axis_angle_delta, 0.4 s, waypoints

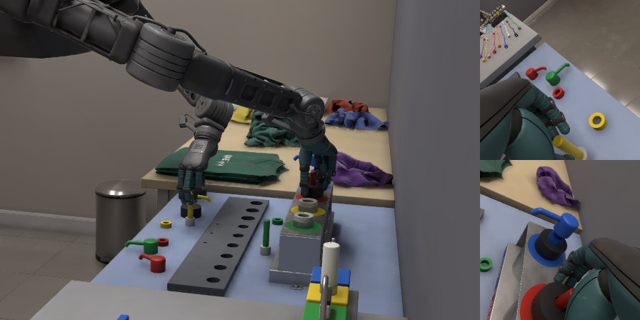R 598 75 129, 0 0 -100, 39 92 0, 59, tips 15 10 124, 24 84 125, 6 84 125, -10 40 66. L 308 104 70, 0 0 -100, 13 99 0, 25, tips 15 -27 124, 24 -67 126, 6 -67 125, -10 -40 66. Base. Camera 712 -1510 559, -17 96 -23, 98 19 4

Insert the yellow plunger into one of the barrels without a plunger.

right position: -0.1 0.1 -0.1; rotation: 0.00 0.00 1.00 29.1; thumb: 0.0 0.0 0.0; index: 0.0 0.0 0.0; ring: 0.0 0.1 -0.1
left position: 0.0 0.0 0.0; gripper: 2.5; thumb: 0.0 0.0 0.0; index: 0.0 0.0 0.0; middle: 0.0 0.0 0.0; ring: 0.0 0.0 0.0
base: 0.0 0.0 0.0
